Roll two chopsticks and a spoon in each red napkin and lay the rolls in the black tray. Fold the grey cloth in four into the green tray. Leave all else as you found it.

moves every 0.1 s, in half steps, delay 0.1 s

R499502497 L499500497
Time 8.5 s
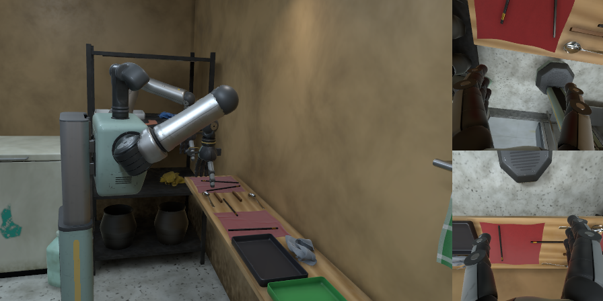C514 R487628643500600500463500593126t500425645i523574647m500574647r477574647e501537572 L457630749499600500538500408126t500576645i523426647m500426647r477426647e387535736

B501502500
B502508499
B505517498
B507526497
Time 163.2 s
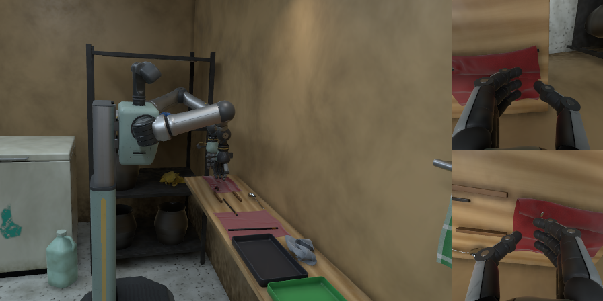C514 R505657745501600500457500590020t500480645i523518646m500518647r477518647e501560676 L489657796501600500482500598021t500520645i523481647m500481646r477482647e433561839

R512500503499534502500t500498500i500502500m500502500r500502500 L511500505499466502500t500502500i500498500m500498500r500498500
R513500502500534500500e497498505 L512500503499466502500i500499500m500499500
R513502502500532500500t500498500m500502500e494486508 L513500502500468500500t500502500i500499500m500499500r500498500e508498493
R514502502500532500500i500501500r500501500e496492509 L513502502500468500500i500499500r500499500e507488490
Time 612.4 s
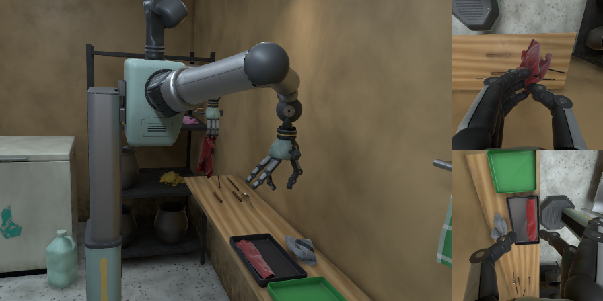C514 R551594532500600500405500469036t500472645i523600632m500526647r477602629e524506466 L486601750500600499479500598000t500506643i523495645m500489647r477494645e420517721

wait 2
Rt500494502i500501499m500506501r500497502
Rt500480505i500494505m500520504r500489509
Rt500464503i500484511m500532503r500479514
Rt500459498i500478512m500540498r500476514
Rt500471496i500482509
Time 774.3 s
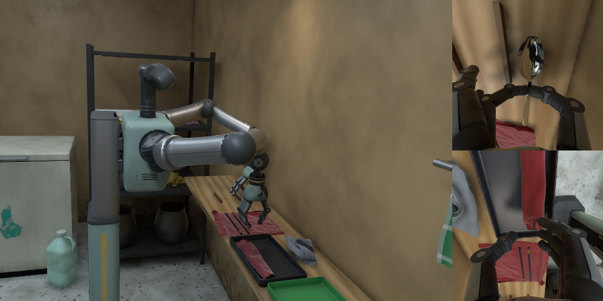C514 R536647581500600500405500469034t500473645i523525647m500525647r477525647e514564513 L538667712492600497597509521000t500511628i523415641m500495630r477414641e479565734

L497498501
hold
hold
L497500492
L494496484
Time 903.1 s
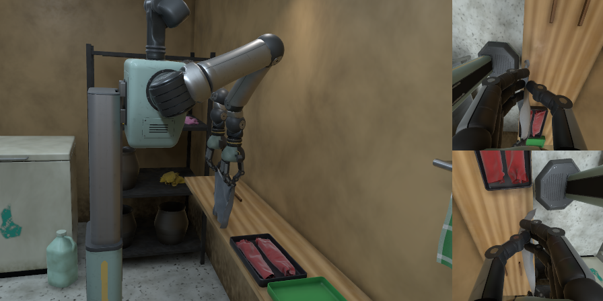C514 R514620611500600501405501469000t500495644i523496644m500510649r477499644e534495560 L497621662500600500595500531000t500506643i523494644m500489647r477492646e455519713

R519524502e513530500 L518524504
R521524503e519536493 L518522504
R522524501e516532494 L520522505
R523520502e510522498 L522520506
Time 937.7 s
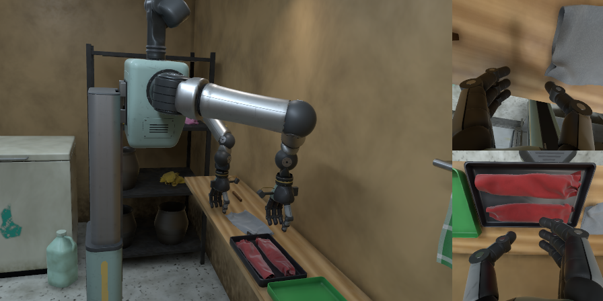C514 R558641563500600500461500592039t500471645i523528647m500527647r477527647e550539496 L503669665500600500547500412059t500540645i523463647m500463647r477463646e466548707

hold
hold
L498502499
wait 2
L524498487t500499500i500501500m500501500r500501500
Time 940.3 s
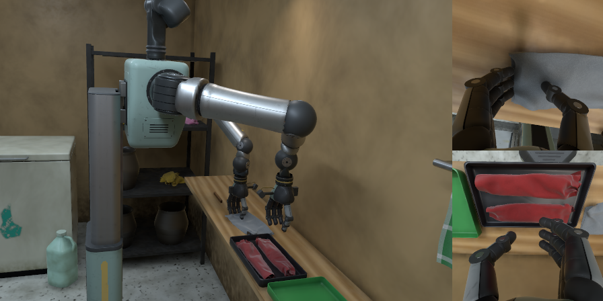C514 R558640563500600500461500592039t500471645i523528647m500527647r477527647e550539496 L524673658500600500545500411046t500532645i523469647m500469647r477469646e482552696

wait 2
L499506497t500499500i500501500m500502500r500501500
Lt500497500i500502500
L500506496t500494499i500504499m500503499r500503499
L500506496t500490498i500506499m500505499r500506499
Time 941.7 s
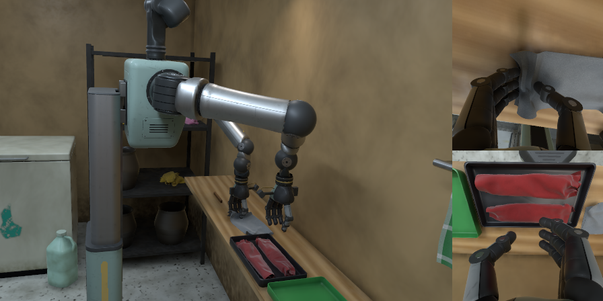C514 R558640563500600500461500592039t500471645i523528647m500527647r477527647e550539496 L525673656500600500545500411022t500518642i523480646m500479646r477479645e484553694

L501504494i500503500m500504500
L501504494t500497500i500504500m500504500r500504500
L501504494t500497500
L502504492t500497500i500503500m500504500r500504500
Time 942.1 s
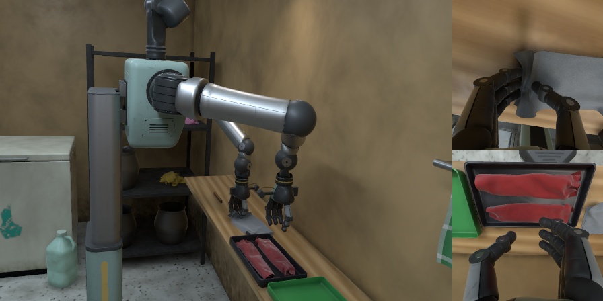C514 R558640563500600500461500592039t500471645i523528647m500527647r477527647e550539496 L526673655500600500545500411015t500515642i523484646m500482646r477482645e484553694

L502504492t500496499i500503499
L501504494i500503499m500504499r500503499
L501504494t500497499i500503499m500504499r500503499
Lr500503500
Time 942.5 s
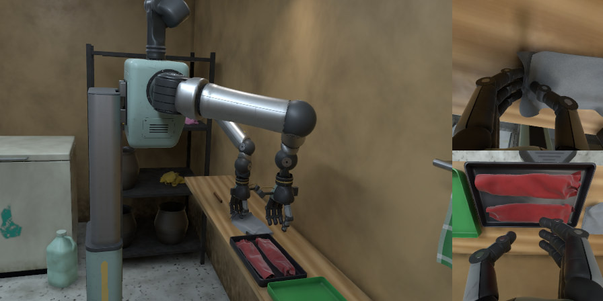C514 R558640563500600500461500592039t500471645i523528647m500527647r477527647e550539496 L526673654500600500545500411010t500512642i523486645m500484645r477485645e485553693

L500502496t500498500
L500502496t500498500i500502500m500503500
Lt500498500m500503500r500502500
L500502496t500498500i500502500m500503500
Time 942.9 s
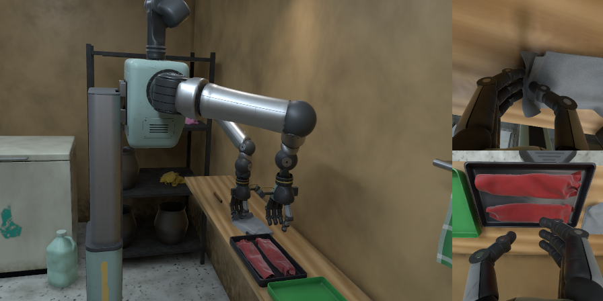C514 R558640563500600500461500592039t500471645i523528647m500527647r477527647e550539496 L526673653500600500545500411007t500511642i523488645m500486645r477487645e485553693

Lt500497500i500502500r500502500
Li500502500m500503500r500502500
Li500503499m500504499r500503499
Lt500497499
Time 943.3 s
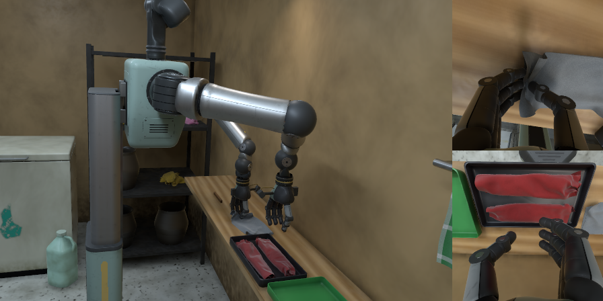C514 R558640563500600500461500592039t500471645i523528647m500527647r477527647e550539496 L527673652501600500545500411004t500509642i523490645m500487646r477489645e486553693

hold
Li500502500m500504499r500502500
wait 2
Lt500496499i500502500
L498500499m500505499
L499496497
L501490498r500502500
L501484498i500503499r500503499
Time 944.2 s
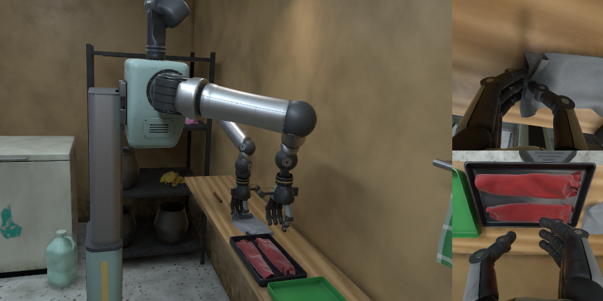C514 R558641563500600500461500592039t500471645i523528647m500527647r477527647e550539496 L527673652501600500545500411004t500509643i523491646m500488646r477490645e486553693

L500480496502500501500t500495498
L502476492507500503500m500505498
L503476488511500505500
L505476485514500504500
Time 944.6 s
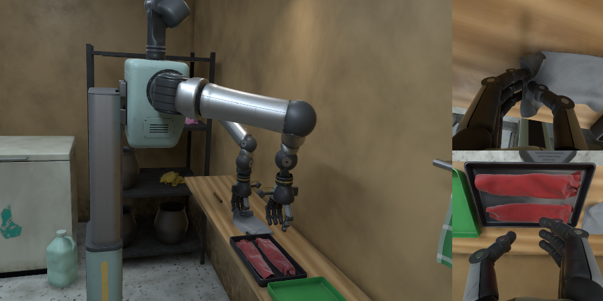C514 R558640563500600500461500592039t500471645i523528647m500527647r477527647e550539496 L527668652500600502546502411003t500509643i523493645m500488646r477491645e487551692

L503482488512500503500
hold
hold
hold
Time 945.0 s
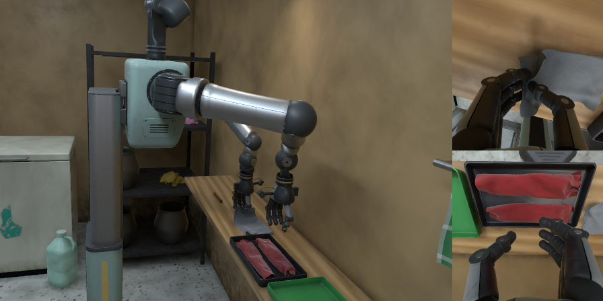C514 R558641563500600500461500592039t500471645i523528647m500527647r477527647e550539496 L528664649497599510545510411003t500508643i523493645m500488646r477491645e492549688

hold
hold
hold
hold
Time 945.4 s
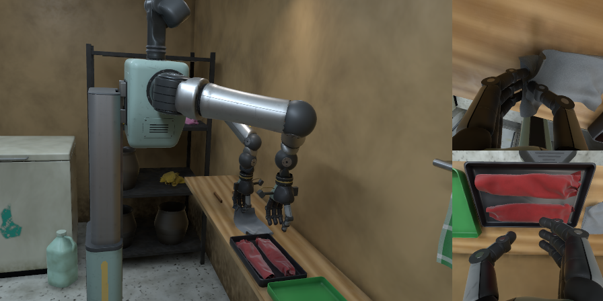C514 R558640563500600500461500592039t500471645i523528647m500527647r477527647e550539496 L528664650497599510545510411003t500508643i523493645m500488646r477491645e492549688

L497502501
hold
hold
R501502494 L503492488505500503500
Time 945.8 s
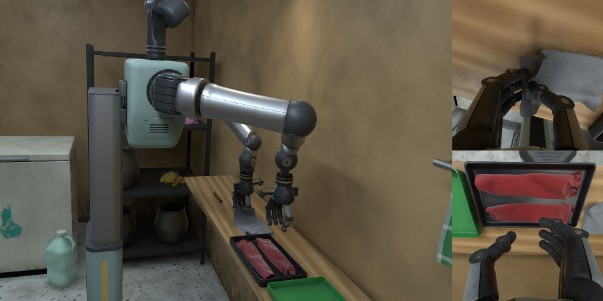C514 R558640563500600500461500592039t500471645i523528647m500527647r477527647e550539496 L528664650497599510545510411003t500508643i523493645m500488646r477491645e492549688

R502502487 L509484476510500502500
R502502481 L515482469514500504500
R504500478 L514484467515500505500
R507500477 L515488463515500505500
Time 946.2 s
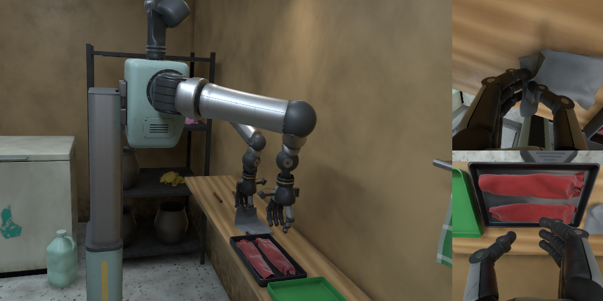C514 R558641560500600500461500592039t500471645i523528647m500527647r477527647e549539494 L531661645495598517545518412003t500508643i523493645m500488646r477491645e497548682

R506502478 L515494463514500504500e543494432
R505502476 L515498463514500504500e540490428
R506500474 L515498463514500504500e539488421
R506500474 L516504461514500504500
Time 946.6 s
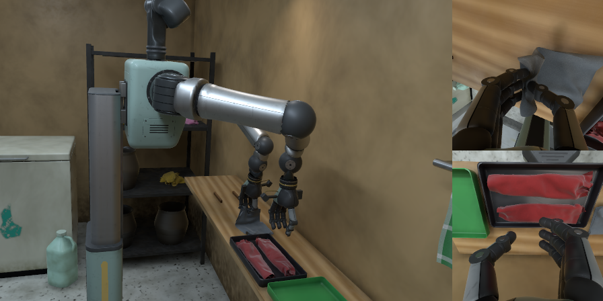C514 R561641554500600500461500592039t500471645i523528647m500527647r477527647e547538488 L535659636491595528544530415003t500508643i523493645m500488646r477491645e508547663

R506500474 L519512460514500504500
R506500474 L517518464514500504500
R506500474 L515520467514500504500
R505502476 L514522471512500503500
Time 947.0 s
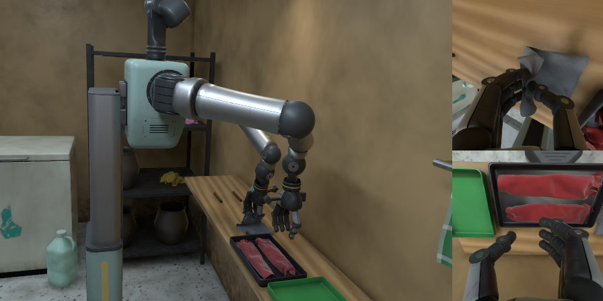C514 R562640548500600500461500592039t500471645i523528647m500527647r477527647e545538483 L539662628487592538543540419003t500508643i523493645m500488646r477491645e512551645

R506502478 L509522476510500502500
R505500480 L507522481511500501500
R504500482 L507520486511498501500
R503500484 L507518486508498502500
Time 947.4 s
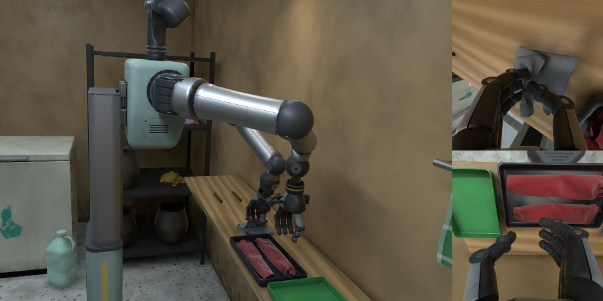C514 R564641543500600500461500592039t500471645i523528647m500527647r477527647e544537481 L541666624486588544543546422003t500508643i523493645m500488646r477491645e512556633

R502500487 L503514488506500501500
R501500494
L498504499501500498500
hold
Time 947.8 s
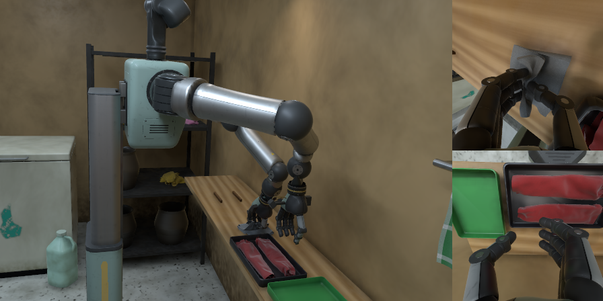C514 R565641541500600500461500592039t500471645i523528647m500527647r477527647e543537478 L542668621485587548543549424003t500508643i523493645m500487646r477491645e511560624

hold
L497500501
hold
hold
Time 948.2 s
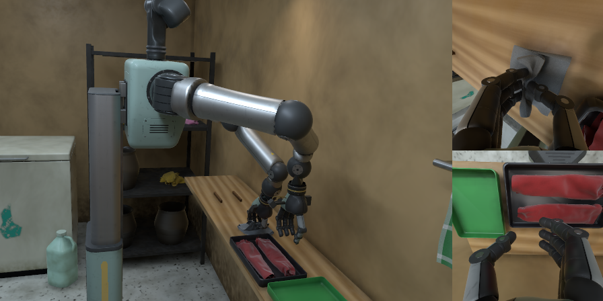C514 R565641541500600500461500592039t500471645i523528647m500527647r477527647e543537478 L542668622485587548543549424003t500508643i523493645m500487646r477491645e511560624

R496500503
hold
hold
hold
L496500503494500499500
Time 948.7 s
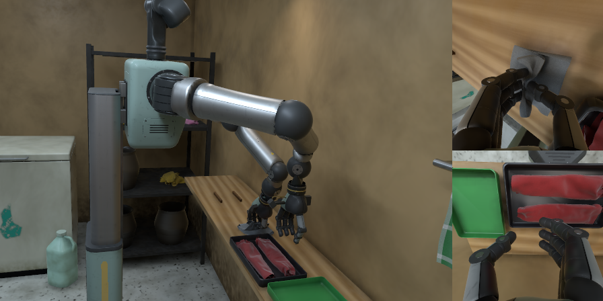C514 R565640541500600500461500592039t500471645i523528647m500527647r477527647e543537479 L542668622485587548543549424003t500508643i523493645m500487646r477491645e511560624

L496500503487502498500
L498498504482502496500t500498500i500499500m500504499r500501500
L498498504479502492500t500503501i500496501m500501500r500497501
L497498501478502494500t500508502i500493501m500498500r500494501
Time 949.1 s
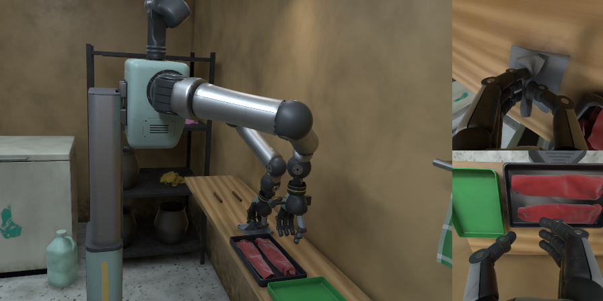C514 R565640541500600500461500592039t500471645i523528647m500527647r477527647e543537479 L542668622488591539543540419004t500509643i523492645m500487647r477491645e512557632

L497498501477502493500t500507502i500495501m500499500r500496501e493490576
L497496501477502493500t500509502i500494501m500496500r500494501
L498498504477502493500t500504501i500497501m500499500r500498501
L500498500478500494500t500505500i500495500m500496500r500495500
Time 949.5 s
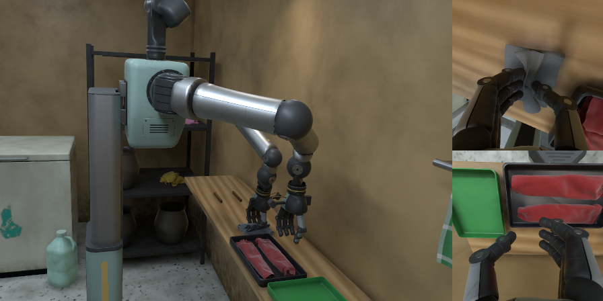C514 R565640541500600500461500592039t500471645i523528647m500527647r477527647e543537479 L542667622493598521543522413015t500517645i523485646m500485647r477485647e510554652

L501498498479500492500t500501500i500498500m500499500r500498500
L501498494479500492500t500504500i500496500m500496500r500496500
L503498493479500492500t500501500i500498500m500498500r500499500
L503498493479500492500t500504500i500496500m500495500r500496500
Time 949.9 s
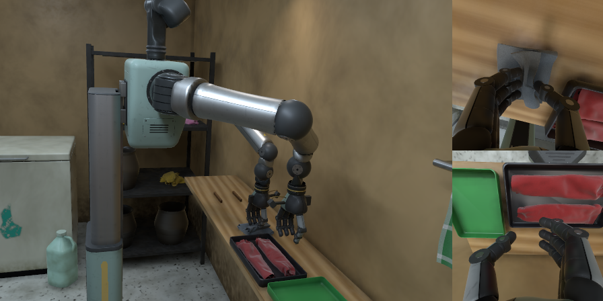C514 R565640541500600500461500592039t500471645i523528647m500527647r477527647e543537479 L543667620499600506544506410021t500520645i523481647m500482647r477482647e507553663

R497502501 L502500492478500494500t500501500i500499500m500499500r500499500
L502500492482500496500t500504500i500496500m500496500r500496500
L503500495486500496500t500506500i500494500m500494500r500494500
hold
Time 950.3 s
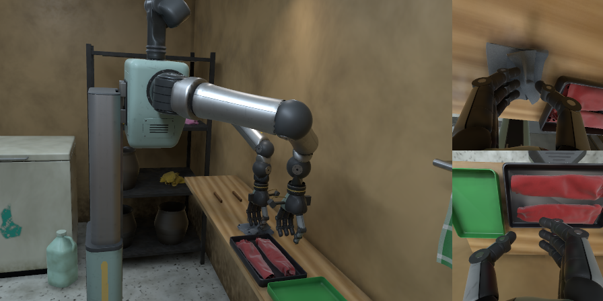C514 R565641541500600500461500592039t500471645i523528647m500527647r477527647e543537479 L544666618502600494544494410027t500523645i523479647m500479647r477479647e504553669

L498502499496500498500
hold
hold
R497500501 L498504504495500497500t500502500i500499500m500499500r500499500
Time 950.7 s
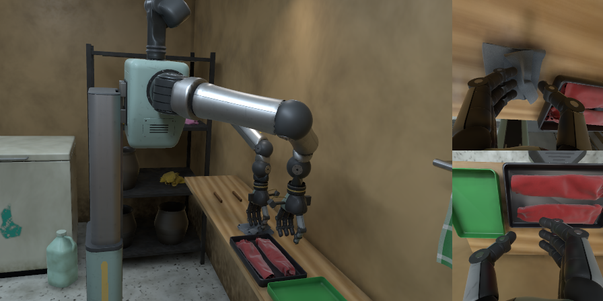C514 R565641541500600500461500592039t500471645i523528647m500527647r477527647e543537479 L544667618503600491544491411036t500527645i523474647m500474647r477474647e502553671

L498508504488500497500
L498510504485500495500t500504500i500496500m500496500r500496500
L500508504485500495500t500501500i500499500m500499500r500499500
L502504501486500496500t500503500i500497500m500497500r500497500
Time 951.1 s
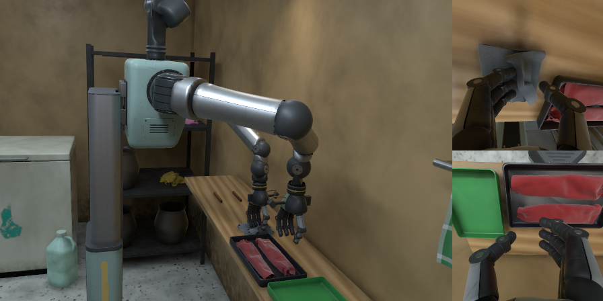C514 R564640541500600500461500592039t500471645i523528647m500527647r477527647e543537479 L545668618506598481544481412041t500530645i523472647m500471647r477472647e498555677

L503502495487500494500t500501500i500499500m500499500r500499500
L505500485489500495500t500503500i500497500m500498500r500497500
L507498481490500498500t500501500i500499500m500499500r500499500
L508498477490500498500t500502500i500498500m500498500r500498500
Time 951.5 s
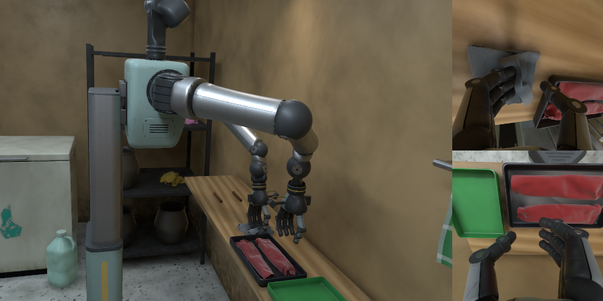C514 R564640541500600500461500592039t500471645i523528647m500527647r477527647e543537479 L546668615509596473543472414044t500532645i523470647m500470647r477470647e496557679

L508500477491500496500i500499500m500499500r500499500
L508500479493500497500t500502500i500498500m500498500r500498500
L506498483495500497500i500499500
L501500489
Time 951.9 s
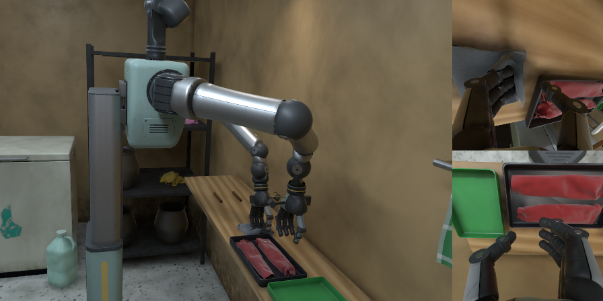C514 R564641541500600500461500592039t500471645i523528647m500527647r477527647e543537479 L548668611511594468542467416047t500533645i523469647m500469647r477469647e496558679

hold
L497502501
hold
hold
hold
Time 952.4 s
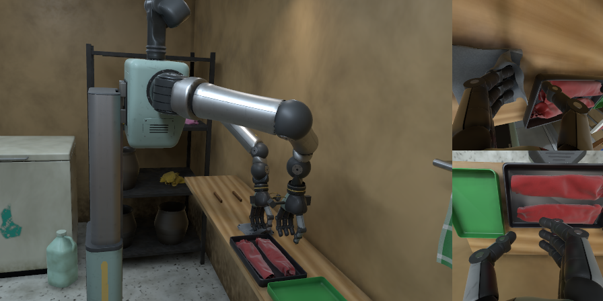C514 R564641541500600500461500592039t500471645i523528647m500527647r477527647e543537479 L549668610511594468542466416048t500533645i523468647m500468647r477468647e496558678

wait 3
L502502496497500501500
L504502491494500499500
L507502486495500497500
L510502485495500497500
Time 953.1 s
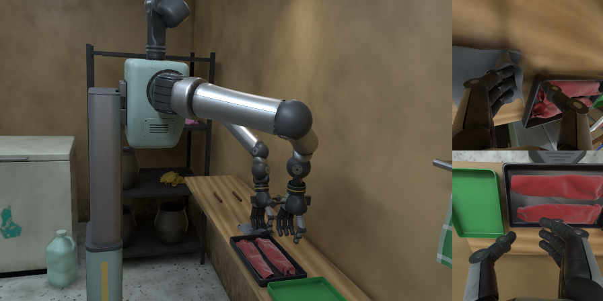C514 R564641541500600500461500592039t500471645i523528647m500527647r477527647e543537479 L549668609511593466542465417048t500533645i523468647m500468647r477468647e496559678

L510500483493500497500
L509502482493500497500
L509502482493500497500
L510500483493500497500
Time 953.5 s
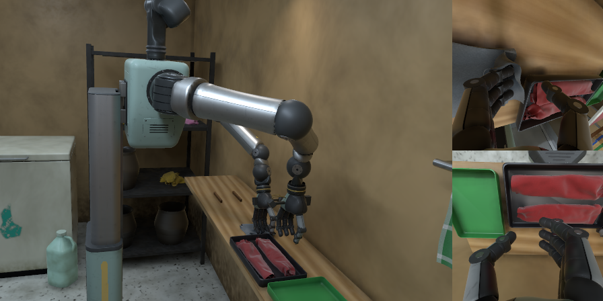C514 R564641541500600500461500592039t500471645i523528647m500527647r477527647e543537479 L552668605513591461541459419048t500533645i523468647m500468647r477468647e496561676

L507500486492500498500
L506498487
L504492491498500499500
L501486494
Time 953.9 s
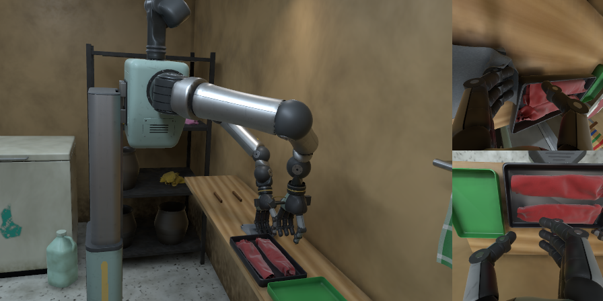C514 R564641541500600500461500592039t500471645i523528647m500527647r477527647e543537479 L554668602514589457541456420048t500533645i523468647m500468647r477468647e497562675

L500478496
L498472499
L494468504504500500500
L490464506510500502500
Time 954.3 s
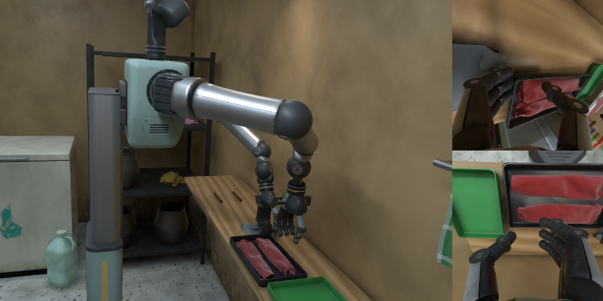C514 R565641541500600500461500592039t500471645i523528647m500527647r477527647e543537479 L554663601514589457541455420048t500533645i523468647m500468647r477468647e497559676

L487460509515500505500
L483460512521500508500
L484464515521500508500
L485470513517500506500
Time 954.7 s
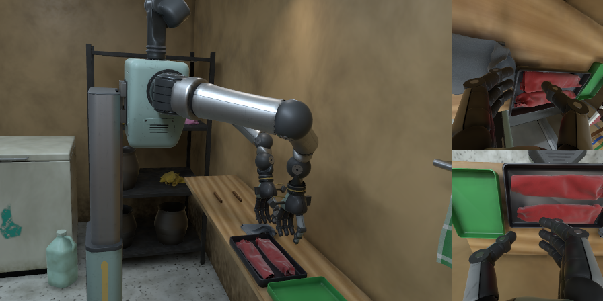C514 R564641541500600500461500592039t500471645i523528647m500527647r477527647e543537479 L552654603511594467542466416048t500533645i523468647m500468647r477468647e500552677

L489484508512500503500
hold
L497502501
hold
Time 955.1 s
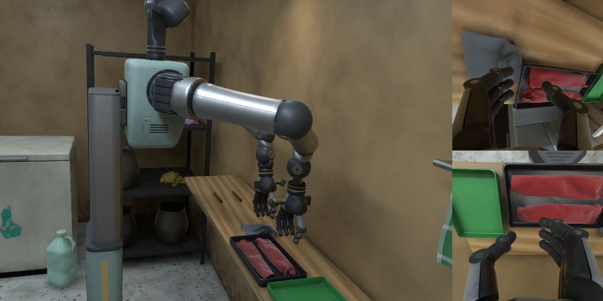C514 R564641541500600500461500592039t500471645i523528647m500527647r477527647e543537479 L550650605509597476543474414048t500533645i523468647m500468647r477468647e502548675

R496500503 L496500503t500502500i500499500m500499500r500499500
R495500515 L484492519504500502500i500498500m500498500r500498500
R493500530 L471484537509500504500i500499500m500499500r500499500
R489502541 L460478552514500504500t500504500i500496500m500496500r500496500
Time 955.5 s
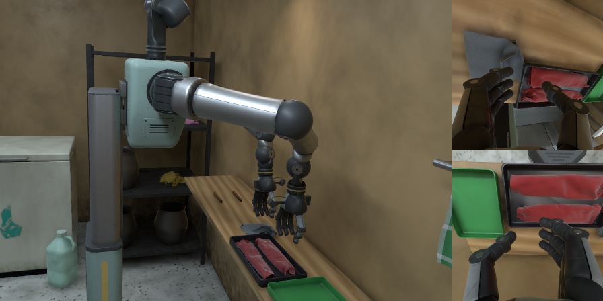C514 R564640543500600500461500592039t500471645i523528647m500527647r477527647e544537480 L549649607508597477543476413049t500534645i523468647m500467647r477467647e501547676

R487502547e519500544 L455472563515500505500t500501500i500498500m500499500r500499500
R487500551e520496547 L450470569517500506500t500504500i500495500m500496500r500496500
R487500556 L447470570517500506500t500501500i500499500m500499500r500499500e479460534
R486500558 L446472572515500505500t500505500i500496500m500496500r500496500e477458534
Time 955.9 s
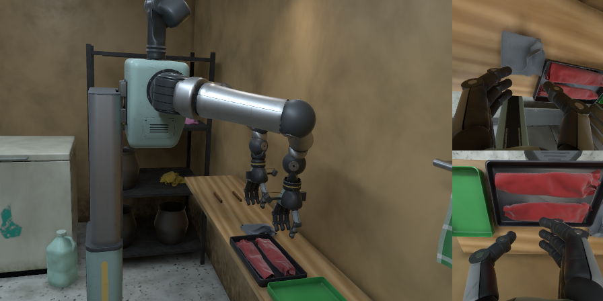C514 R562641553500600500461500592039t500471645i523528647m500527647r477527647e547537488 L540643620505599488544487411054t500536645i523465647m500465647r477465647e498540683

R485500559t500499500m500501500r500501500 L445472574515500505500t500502500i500499500m500499500r500499500e468464540
R484504561 L445478569511500505500t500505500i500496500m500496500r500496500e463476540
R484504566 L447482566507502503500t500501500i500499500m500499500r500498500
R481508568 L446488563t500504500i500496500m500495500r500495500
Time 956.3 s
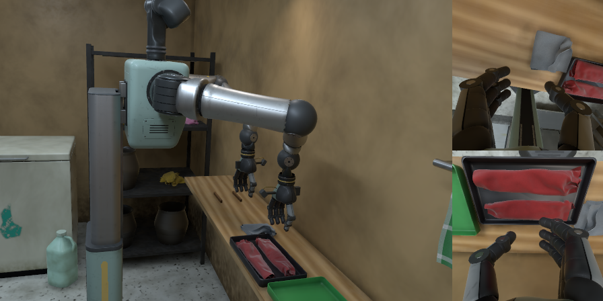C514 R559641566500600500461500592040t500471645i523528647m500528647r477528647e551539500 L528637636501600498544498410060t500540645i523462647m500462647r477462647e490533692

R480510570i500501500 L448492559t500501500i500499500m500498500r500498500
R481512573500500500500 L446494558t500505500i500495500m500495500r500496500
R481514577 L443494559t500502500i500498500m500499500r500499500
R478518578 L442494561t500505500i500495500m500496500r500496500
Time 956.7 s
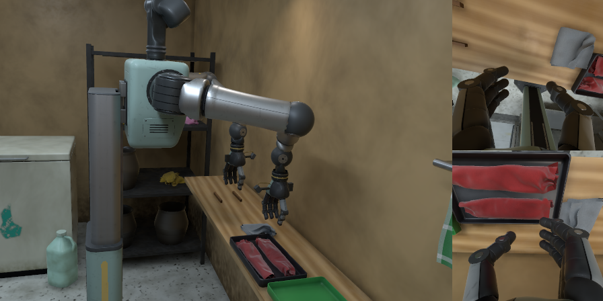C514 R556642582500600500461500592040t500470645i523529647m500528647r477528647e552542515 L517634650501600500544499410066t500542645i523459647m500459647r477459647e477530703

R478520578t500499500m500501500r500501500 L443494559t500502500i500499500m500499500r500498500
R480520575 L442496557t500505500i500496500m500495500r500495500
R479522572 L440496556t500502500i500499500m500498500r500498500
R482522571e482512576 L441496554t500505500i500495500m500495500r500496500e416492527
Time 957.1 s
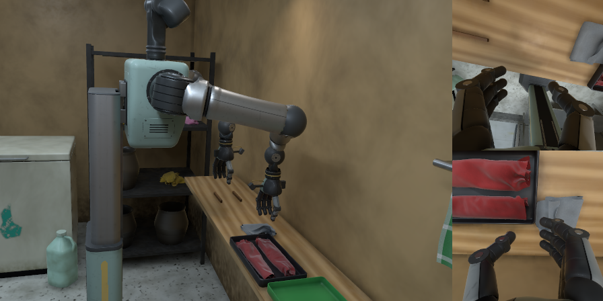C514 R551647601500600499461500592041t500470645i523529647m500529647r477529647e549547536 L503633665501600499544499410074t500547645i523455647m500455647r477455647e454530714

R483524569e477510576 L444496553t500502500i500498500m500498500r500498500
R483530565498500499500 L447496550t500505500i500495500m500495500r500495500
R484538561495500497500 L451496548t500502500i500499500m500499500r500499500
R483546563493500497500 L453498544t500504500i500496500m500496500r500496500
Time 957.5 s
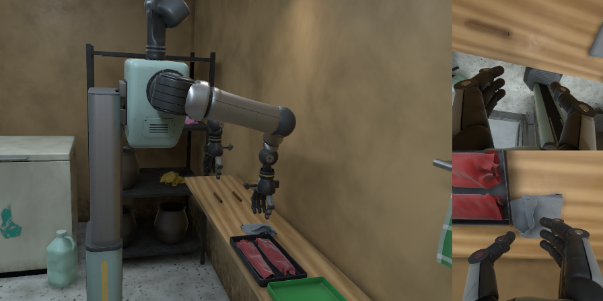C514 R547653617500600498461502592042t500470645i523529647m500529647r477529647e543551554 L491631677501600499544499410082t500550645i523451647m500451647r477451647e434529717

R483548560491500496500 L457498539t500501500i500499500m500499500r500499500
R487544551491500496500 L464498534t500504500i500496500m500496500r500496500
R490536540492500494500 L469498528t500507500i500493500m500493500r500493500
R494522522 L482498514t500510500i500490500m500490500r500490500
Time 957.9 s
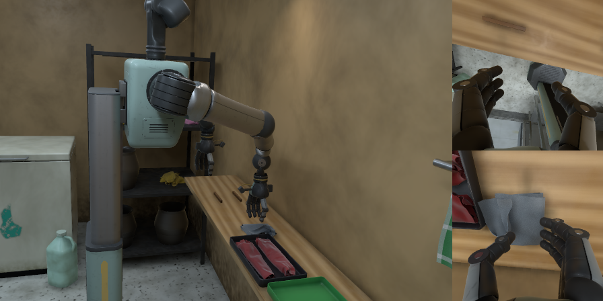C514 R544663629502600491461509592042t500470645i523529647m500529647r477529647e527557575 L482631686500600499544499410087t500553645i523448647m500448647r477448647e421531717

L495500502t500511500i500490500m500490500r500490500
hold
hold
hold
